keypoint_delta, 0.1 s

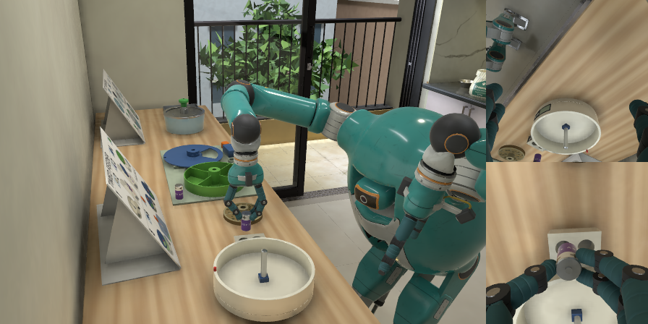R 10 562 978, 0 100 0, 98 0 19, 17, tips 0 -18 145, 12 17 147, -12 15 146. L 290 452 668, -19 97 13, -58 -1 -82, 126, tips 0 75 145, 12 -74 147, -12 -74 147. Base. Camera 675, 0 39 92, 100 -1 0

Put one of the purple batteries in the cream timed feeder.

R499500501515499502487499496t500513495i500489496m500490496 L500500500 B500500500
